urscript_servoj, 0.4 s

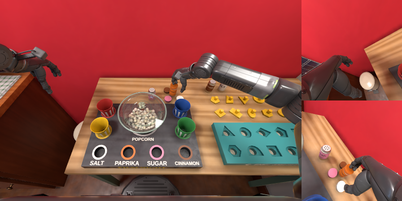R joints 74 42 -82 95 57 -56 35, 547 -146 987, 0 0 -100, 92 40 0, 52, tips 15 13 125, 24 80 126, 6 80 125, -10 40 66, -22 39 60. L joints 32 58 -6 114 51 -96 30, 451 400 1109, 0 0 -100, -99 -17 0, 86, tips 15 3 124, 24 -98 125, 6 -97 125, -10 -40 66, -21 -39 59. Torso joints 386. Base. Head 0 52. Camera 67 1 1472, 62 0 -79, 0 -100 0
servoj([1.2856, 0.7380, -1.4332, 1.6599, 1.0000, -0.9801, 0.6137]) # right
rq_move(116) # right
set_thumb([0.015, 0.013, 0.125]) # right
set_index([0.024, 0.080, 0.126]) # right
set_middle([0.006, 0.080, 0.125]) # right
set_ring([-0.010, 0.040, 0.066]) # right
set_little([-0.022, 0.039, 0.060]) # right
servoj([0.5600, 1.0081, -0.1002, 1.9838, 0.8917, -1.6754, 0.5314]) # left
rq_move(27) # left
set_thumb([0.015, 0.003, 0.124]) # left
set_index([0.024, -0.098, 0.125]) # left
set_middle([0.006, -0.097, 0.125]) # left
set_ring([-0.010, -0.040, 0.066]) # left
set_little([-0.021, -0.039, 0.059]) # left
set_torso([0.386])
set_base([0.000, 0.000, 0.0000])
set_head([0.0001, 0.9011])

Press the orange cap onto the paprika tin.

servoj([1.2431, 0.7277, -1.4424, 1.6343, 0.9675, -0.9423, 0.6159]) # right
rq_move(115) # right
set_index([0.023, 0.081, 0.126]) # right
set_little([-0.021, 0.039, 0.060]) # right
servoj([0.5659, 1.0047, -0.1065, 1.9781, 0.8882, -1.6754, 0.5294]) # left
rq_move(28) # left
set_thumb([0.014, 0.003, 0.124]) # left
set_index([0.024, -0.097, 0.125]) # left
set_base([0.000, 0.000, 0.0001])
set_head([0.0001, 0.8998])
